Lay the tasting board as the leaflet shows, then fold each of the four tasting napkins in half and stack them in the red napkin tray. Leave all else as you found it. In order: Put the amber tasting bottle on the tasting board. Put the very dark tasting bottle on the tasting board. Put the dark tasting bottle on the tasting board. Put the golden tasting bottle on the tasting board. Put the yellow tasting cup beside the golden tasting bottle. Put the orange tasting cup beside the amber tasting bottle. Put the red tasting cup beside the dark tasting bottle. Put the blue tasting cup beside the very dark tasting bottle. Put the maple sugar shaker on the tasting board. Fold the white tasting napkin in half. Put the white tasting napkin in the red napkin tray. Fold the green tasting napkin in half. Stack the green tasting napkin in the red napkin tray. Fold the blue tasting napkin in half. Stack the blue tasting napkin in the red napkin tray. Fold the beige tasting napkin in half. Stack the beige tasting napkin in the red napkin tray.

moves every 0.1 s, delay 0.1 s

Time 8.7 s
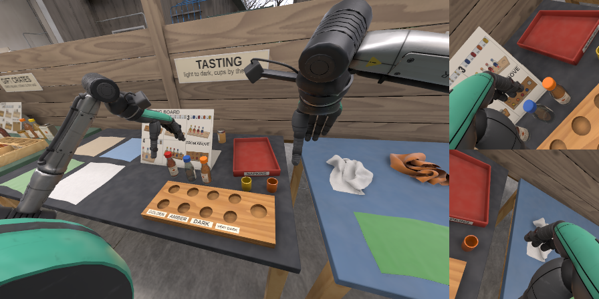C531 R539551330500600500551500586096t515488623i521606624m504606625r487607622l472604602e589523254 L448561359500600499449499414096t515512623i521394624m504394625r487393622l472396602e391567294 E531524

hold
E510501
E535504
E569508
E599511
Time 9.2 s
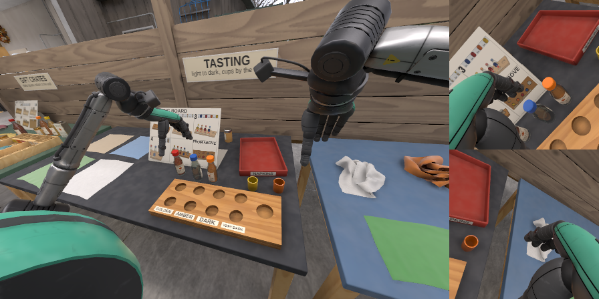C531 R546551327500600500557500582096t515488623i521606624m504606625r487607622l472604602e590523247 L458561363500600499443499418096t515512623i521394624m504394625r487393622l472396602e396567302 E535524

E614512
E608512
E583509
hold
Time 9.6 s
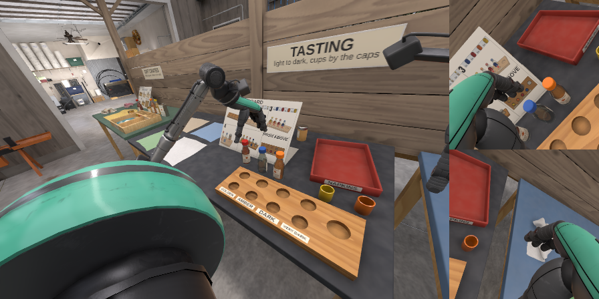C531 R583551296500600500587500549096t515488623i521606624m504606625r487607622l472604602e588523205 L520560367499600499413499452096t515512623i521394624m504394625r487393622l472396602e437567340 E561527

hold
hold
hold
hold
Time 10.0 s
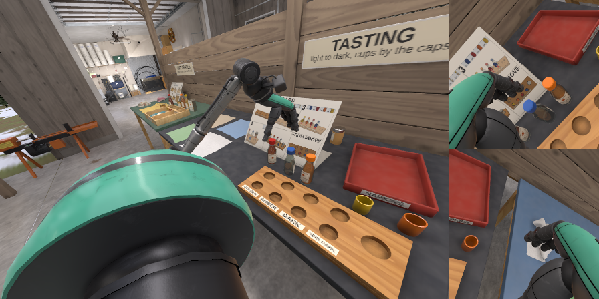C531 R590551285500600500593500538096t515488623i521606624m504606625r487607622l472604602e584523194 L535561364499600499407499462096t515512623i521394624m504394625r487393622l472396602e450567346 E568528

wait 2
E497500
E482500
E457500
E426500
E396500
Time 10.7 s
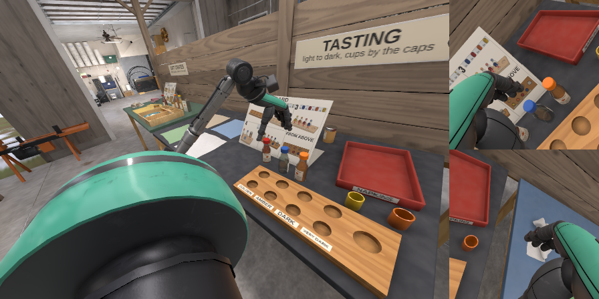C531 R587550291500600500590500544096t515488623i521606624m504606625r487607622l472604602e586523200 L527560366499600499410499456096t515512623i521394624m504394625r487393622l472396602e443567343 E564528

E371500
E351500
E338500
E333500
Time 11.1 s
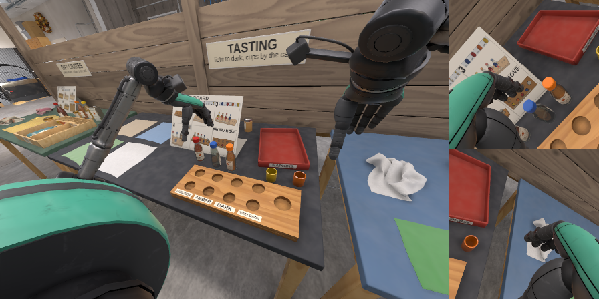C535 R547549326500600500558500582096t515488623i521606624m504606625r487607622l472604602e590522246 L459559363500600499442499419096t515512623i521394624m504394625r487393622l472396602e396566303 E536528

E336500
E347500
E364500
E389500
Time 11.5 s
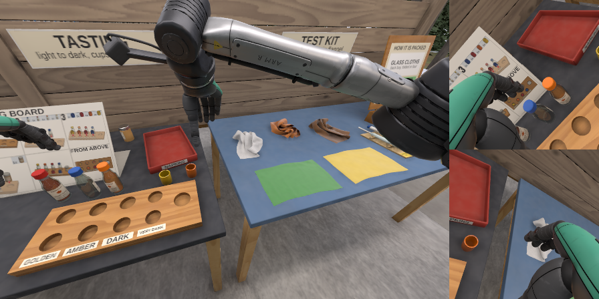C537 R475549336500600500492500600096t515488623i521606624m504606625r487607622l472604602e559521302 L383559308501600499508499400096t515512623i521394624m504394625r487393622l472396602e374565221 E495528

E418500
E451500
hold
hold
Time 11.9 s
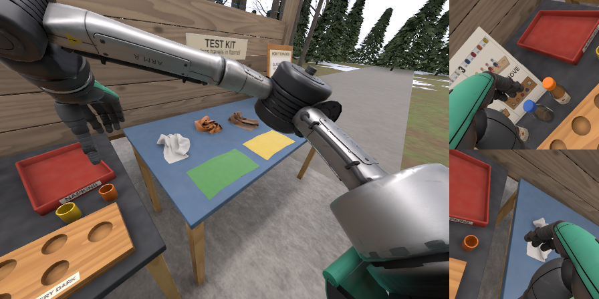C536 R435550318500600500453500588096t515488623i521606624m504606625r487607622l472604602e526522321 L362560256501600499547499411096t515512623i521394624m504394625r487393622l472396602e388566173 E472528

hold
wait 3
E501500
E516499
E545496
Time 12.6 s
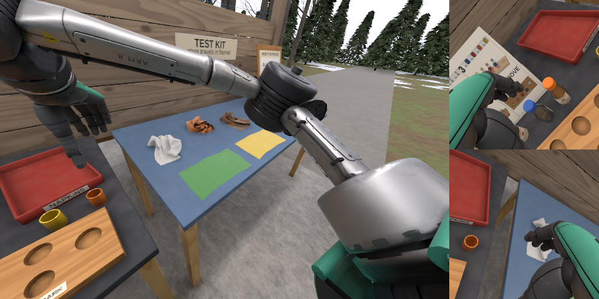C535 R433550317500600500451500587096t515488623i521606624m504606625r487607622l472604602e523522322 L362560252501600499549499413096t515512623i521394624m504394625r487393622l472396602e390566170 E470528

E579492
E605489
E615488
E605489
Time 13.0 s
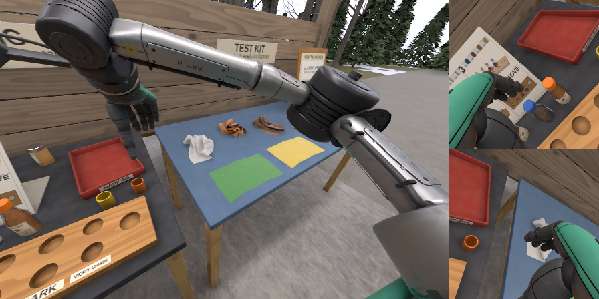C535 R457550330500600500475500597096t515488623i521606624m504606625r487607622l472604602e546522312 L372560287501600499525499403096t515512623i521394624m504394625r487393622l472396602e377566200 E485526

E577492
hold
hold
hold
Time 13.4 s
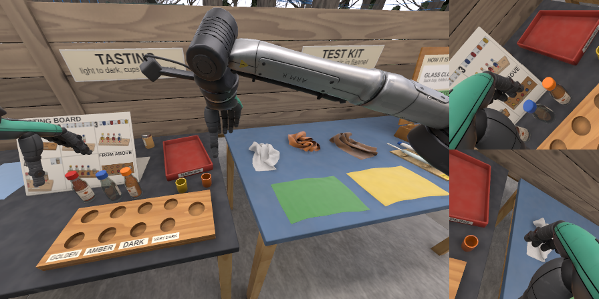C533 R496550338500600500512500599096t515488623i521606624m504606625r487607622l472604602e572523289 L400560329500600499488499401096t515512623i521394624m504394625r487393622l472396602e374567246 E507524

hold
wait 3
R501500500
hold
R503500500 B500502501
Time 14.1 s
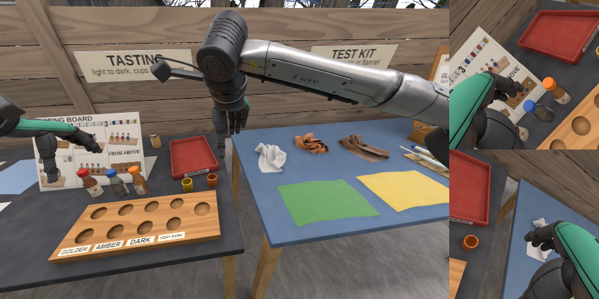C533 R498550338500600500514500599096t515488623i521606624m504606625r487607622l472604602e573523287 L403560331500600499486499401096t515512623i521394624m504394625r487393622l472396602e375567248 E508524

R504499500 B500503501
R504499500 B499503501
R505500499 B499504502
R507500499500501500500 B499505502
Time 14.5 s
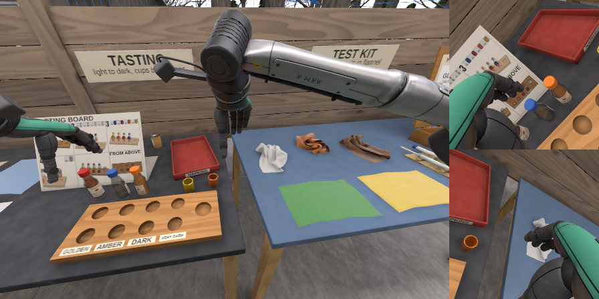C533 R500550338500600500514500599096t515488623i521606624m504606625r487607622l472604602e575523286 L403561331500600499486499401096t515512623i521394624m504394625r487393622l472396602e375567248 E508524

R508499499 B499505503
R509500500 B499506503
R511500500500501500500 B500507503
R511500500 B499508503
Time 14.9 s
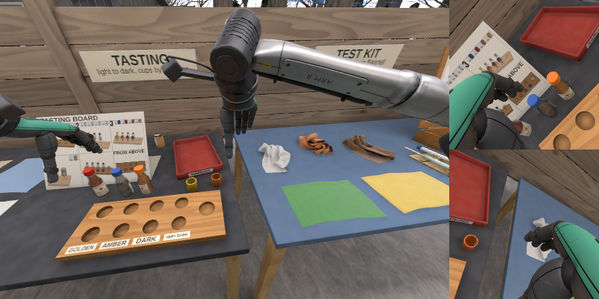C533 R503550338500600500515500599096t515488623i521606624m504606625r487607622l472604602e577523286 L402560331500600499486499401096t515512623i521394624m504394625r487393622l472396602e375567248 E508524

R512499500 B499509504
R513499499500501500500 L500499499 B499510504
R514499499 B499510505
R515500500500501500500 B498510505
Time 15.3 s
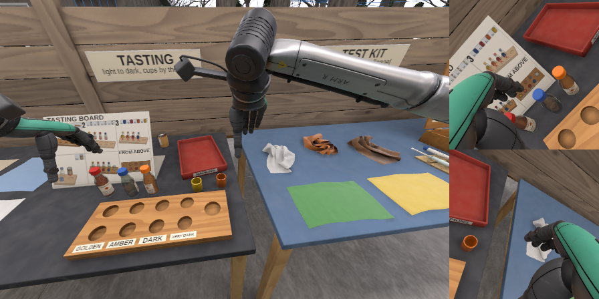C533 R508550338500600500516500599096t515488623i521606624m504606625r487607622l472604602e581524284 L403560331500600499486499401096t515512623i521394624m504394625r487393622l472396602e375567248 E508524

R516500499500501500500 B498511505
R517500498500501500500 B498512505
R518499499 B498513506
R518499500500501500500 B498513506
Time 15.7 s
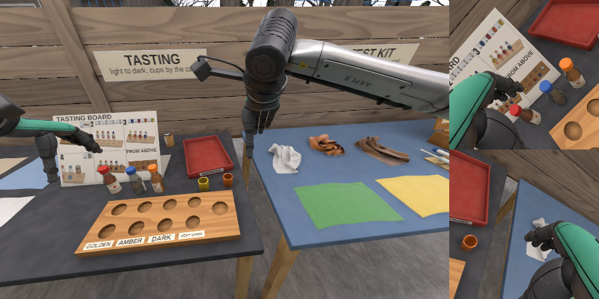C533 R515550338500600500518500598096t515488623i521606624m504606625r487607622l472604602e587525282 L403560331500600499486499401096t515512623i521394624m504394625r487393622l472396602e374567248 E508524

R519500499500502500500 B498514506
R521500499 B498514506
R521499498500501499500 B498515507
R521499498500502499500 B498515507
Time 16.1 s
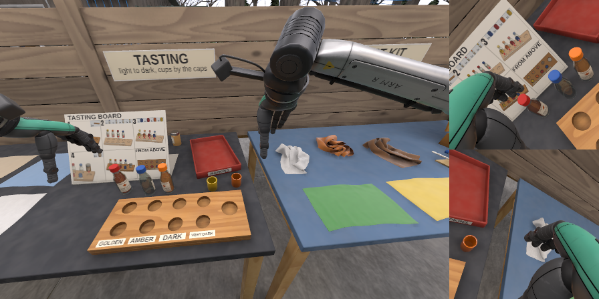C533 R523551337500600500519500598096t515488623i521606624m504606625r487607622l472604602e593526278 L403560331500600499486499401096t515512623i521394624m504394625r487393622l472396602e375567248 E508524

R522499498 B498515507
R522500498499501500500 B498516507
R524500498499501500500 B497516507
R523500498500502500500 B497516507
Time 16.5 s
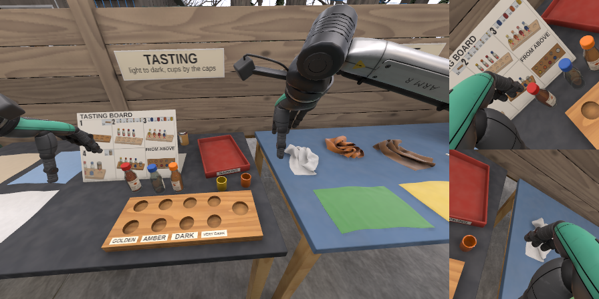C533 R533550336500600500521500598096t515488623i521606624m504606625r487607622l472604602e599527273 L403560331500600499486499401096t515512623i521394624m504394625r487393622l472396602e375567248 E508524

R524499497 B498517508
R525499497500502500500 B498518508
R524500498 B497517508
R524500497500502500500 B497517508
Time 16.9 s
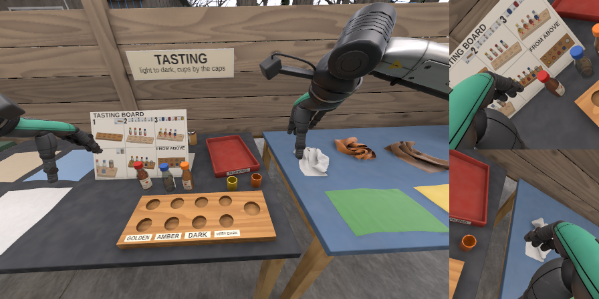C533 R543550335500600500524500597096t515488623i521606624m504606625r487607622l472604602e605529268 L403560331500600499486499401096t515512623i521394624m504394625r487393622l472396602e375567248 E508524

R525500496 B498517508
R525500497500502500500 B498518508
R525500498 B497518508
R525499497 B497518508
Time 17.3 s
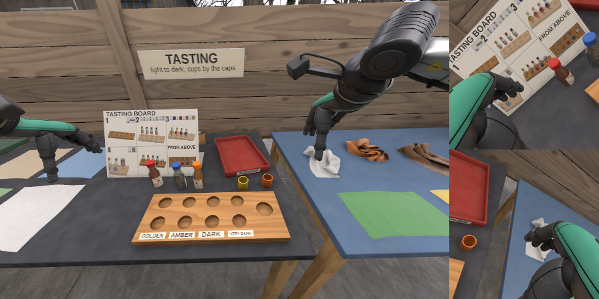C533 R553550334500600500526500596096t515488623i521606624m504606625r487607622l472604602e611530261 L402560331500600499486499401096t515512623i521394624m504394625r487393622l472396602e374567249 E508524

R524499495500502500500 B498517508
R525499495 B498517508
R525500497500502500500 B497517508
R525500497 B497518507
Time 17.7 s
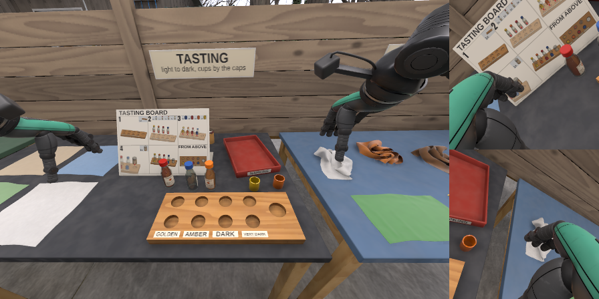C533 R564550333500600500528500596096t515488623i521606624m504606625r487607622l472604602e616532254 L403560331500600499486499401096t515512623i521394624m504394625r487393622l472396602e375567248 E508524

R523500495500502499500 B498517507
R523500495 B498517508
R524500496499502500500 B497517508
R524499496 B497517507
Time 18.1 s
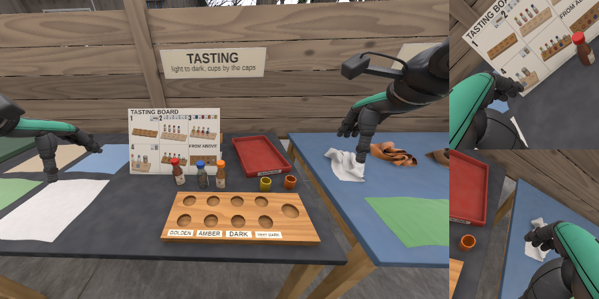C533 R574550331501600500531499595096t515488623i521606624m504606625r487607622l472604602e619534247 L403560331500600499486499401096t515512623i521394624m504394625r487393622l472396602e375567248 E508524

R522499495500501500500 B498516507
R521499495501502500500 B498515507
R521500496 B498515507
R521500496500501500500 B498515507
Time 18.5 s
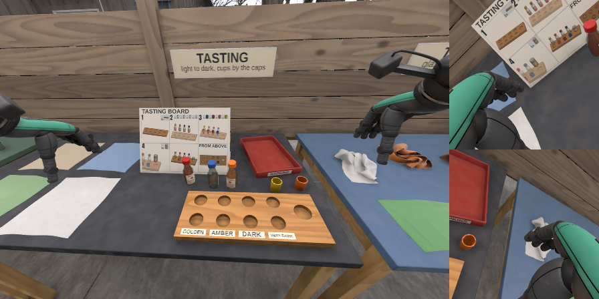C533 R584550329500600500533500594096t515488623i521606624m504606625r487607622l472604602e622535241 L403560331500600499486499401096t515512623i521394624m504394625r487393622l472396602e375567248 E508524

R520500496499501500500 B498514506
R519500495 B498514506
R519500495500502500500 B498513506
R518499496 B498513506
